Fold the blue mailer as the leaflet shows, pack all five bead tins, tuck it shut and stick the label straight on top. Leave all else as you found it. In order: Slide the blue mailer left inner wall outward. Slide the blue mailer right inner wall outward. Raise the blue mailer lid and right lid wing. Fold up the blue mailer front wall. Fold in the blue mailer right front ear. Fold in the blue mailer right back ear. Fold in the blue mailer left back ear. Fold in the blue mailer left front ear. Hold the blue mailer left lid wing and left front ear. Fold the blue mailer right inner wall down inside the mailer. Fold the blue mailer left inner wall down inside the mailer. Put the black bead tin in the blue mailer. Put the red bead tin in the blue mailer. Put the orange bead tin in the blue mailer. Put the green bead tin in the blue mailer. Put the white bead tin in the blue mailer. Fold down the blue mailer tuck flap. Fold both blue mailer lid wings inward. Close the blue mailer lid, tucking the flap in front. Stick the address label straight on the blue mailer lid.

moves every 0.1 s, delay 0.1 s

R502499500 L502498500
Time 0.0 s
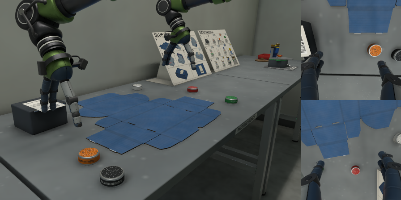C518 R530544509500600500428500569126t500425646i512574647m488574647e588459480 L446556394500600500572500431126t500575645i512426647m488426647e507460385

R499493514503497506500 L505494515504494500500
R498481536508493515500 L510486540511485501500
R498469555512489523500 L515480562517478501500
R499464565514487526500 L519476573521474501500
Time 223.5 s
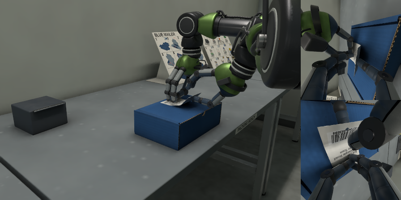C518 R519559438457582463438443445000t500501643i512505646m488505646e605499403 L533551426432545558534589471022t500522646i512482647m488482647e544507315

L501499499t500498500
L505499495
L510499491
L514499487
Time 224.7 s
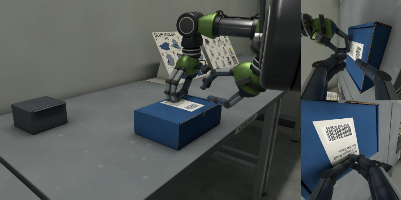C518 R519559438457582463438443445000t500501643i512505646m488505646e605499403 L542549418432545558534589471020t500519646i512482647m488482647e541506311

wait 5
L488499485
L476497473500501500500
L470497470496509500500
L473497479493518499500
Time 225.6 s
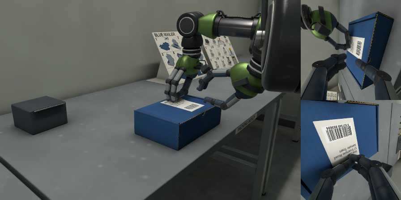C518 R519559438457582463439443445000t500501643i512505646m488505646e605499403 L538548412433545559534589470020t500519646i512482647m488482647e540506306

L479498489490526499500
L483499494489529499500
R501502499500500499500 L484500497488530499500
L484500498488531499500
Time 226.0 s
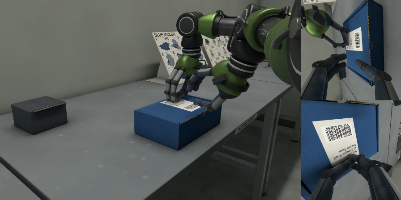C518 R519559438457582463438443445000t500501643i512505646m488504646e605499403 L531548409453554570524584451020t500519646i512482647m488482647e541503294

L484500498488531499500
L484500498488531498500
L484500499488531498500
L484500500488531498500
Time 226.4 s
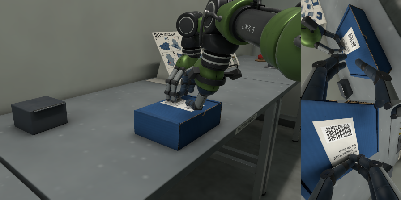C518 R519559438458583463438444445000t500501643i512505646m488505646e605499403 L526548408481565574504576435020t500519646i512482647m488482647e549503293

L484500500488531499500
L484500500488531499500
L484500500487531499500
L484501500487530499500
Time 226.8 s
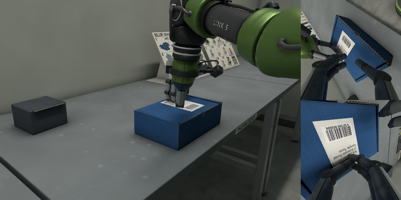C518 R519559438458583463438444445000t500501643i512505646m488505646e605499403 L520549408508575566480566428020t500519646i512482647m488482647e552505303

L486504502488528499500
L488508504490524499500
L492515507494516499500
L495521508497508500500
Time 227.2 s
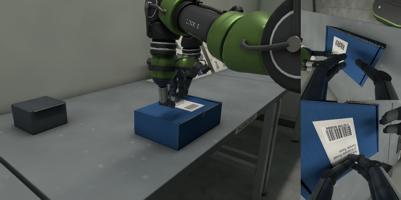C518 R519559438458583463438444445000t500501643i512505646m488505646e605499403 L516551409528582550458557429020t500519646i512482647m488482647e548507316

L499521506
L500517503
L501509501
hold
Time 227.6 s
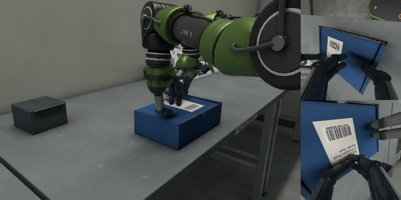C518 R519559438458583463438444445000t500501643i512505646m488505646e605499403 L515557410530583547455556430017t500517645i512482647m488482647e546507320

L501503500t500504502
Lt500505502
Lt500506502
Lt500507502
hold
Rt500499501i500499500m500497500 Lt500508503
R500503500 Lt500509503
R497503503 Lt500510503
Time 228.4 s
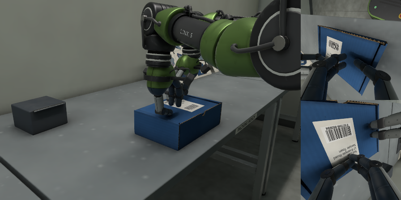C518 R519559438458583463438444445000t500501643i512505646m488504647e605499403 L515558410530583547455556430016t500516644i512482647m488482647e546507320

R494504504500500499500t500501499i500497498m500496498 Lt500510503
R499504500m500495498 Lt500511503
R508504492t500501500m500494498
R516504486 Lt500512504
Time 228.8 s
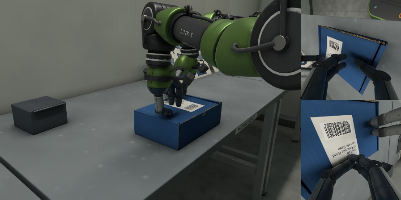C518 R518559438458583463438444445000t500501643i512505646m488505647e603498404 L515557410530583547455556431017t500516644i512482647m488482647e546507320

R521504482i500497499
R522504481 L501503500t500513504
R522504481
R521504482 Lt500514503
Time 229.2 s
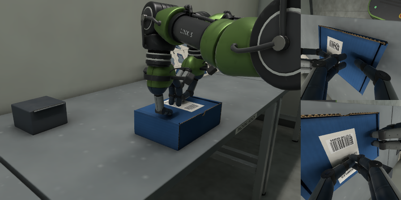C518 R523560433457583464438444445000t500501643i512505646m488506647e609501400 L515557410530583547455556431018t500517645i512482647m488482647e546507320

R521504482
R521504482
R521504481 Lt500515504
R521504481
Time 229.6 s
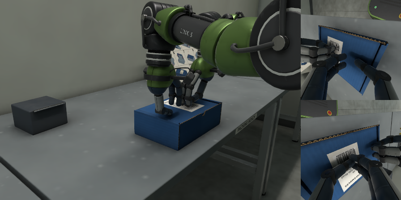C518 R530560428457583464438444445000t500501643i512505646m488506647e616504395 L515557410530583547455556431018t500517645i512482647m488482647e546507320

R520504482
R515504487 Lt500515504
Lt500516503
hold
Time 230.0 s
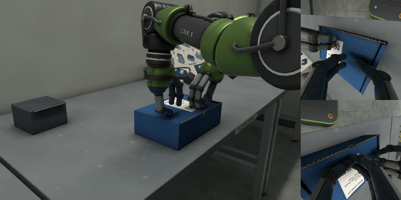C518 R535560423457583464438444445000t500501643i512505646m488506647e623506391 L515557411530583547455556431019t500518645i512482647m488482647e546507320

hold
R507486503 L496487495t500520503i500497500m500496500
R512471508498501500500t500492501i500504500m500502499 L492472489501499499500t500530501i500488500m500488500
R519461517497504504500t500477503i500518501m500517500 L489464484504496498500t500534499i500486500m500485500
R526464522494508509500t500473502i500525501m500526500 L489467481507494496500t500511498
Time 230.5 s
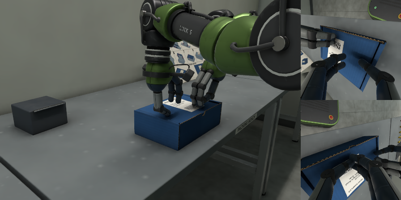C518 R537557424458583463438444445000t500500643i512506646m488505647e624506391 L514554409530583547455556430039t500534647i512478647m488478647e546507320

R533470526492510512500t500472501i500523500m500524500 L488473478509492495500t500493499
R536473528491511513500 L486477477510492495500t500486500
R536474530491511513500 L485478477510492495500t500489500
R535474531492512513500t500497500 L484478478510492495500
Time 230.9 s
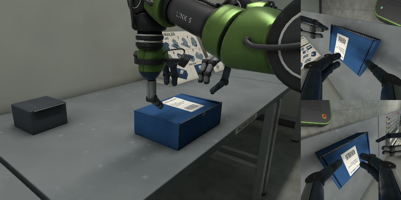C518 R547545432444574462440433457044t500469646i512530647m488530647e630507389 L510543403530576557464565433055t500540646i512468647m488467647e550507315

R535475531492512513500 L484478477510491495500
R533476528492511513500 L485479478510491495500
R524483520494507509500 L491486484507494497500
L496492491
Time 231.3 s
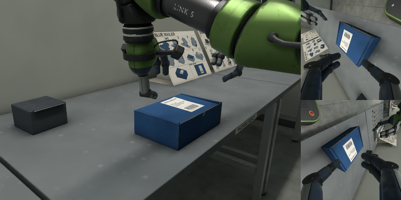C518 R558536443429560464447420472050t500466646i512533647m488533647e634507387 L504536396528567569475574438050t500534646i512467647m488467647e555506312

hold
L500500499
hold
hold
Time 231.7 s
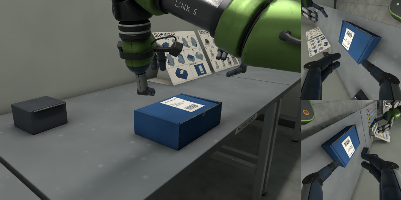C518 R561534446425556464449417476050t500466646i512533647m488533647e634507388 L503534394527565572477576440050t500534646i512467647m488467647e557506312

hold
hold
R501500499
R501500499
hold
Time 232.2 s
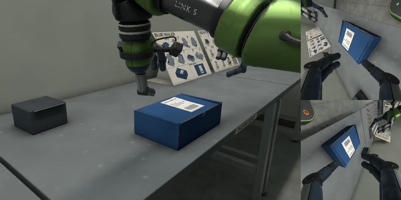C518 R561534446426556464449417476050t500466646i512533647m488533647e634507388 L503534394527565571477576440050t500534646i512467647m488467647e557506311

hold
R478504498503498496500
R456510497506496491500
R437515496508493487500
R432518496509493485500
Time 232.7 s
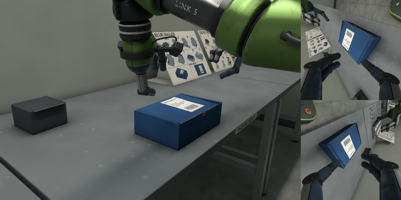C518 R553536445430562464445422471050t500466646i512533646m488533647e632507390 L503534394527565571477576440050t500534646i512467647m488467647e557506311

R432518496509492485500
R433519495509493486500
R438520495508493487500
R445522494507494489500
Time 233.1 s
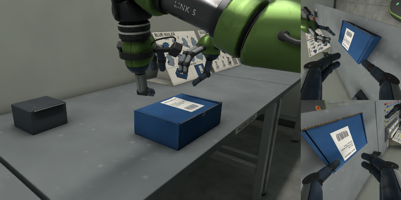C518 R529543444446576466436436459050t500466646i512533646m488533647e617503401 L503534394527565571477576440050t500534646i512467647m488467647e557506311

R460524495505496492500
R475525495
R489522497
R497517498
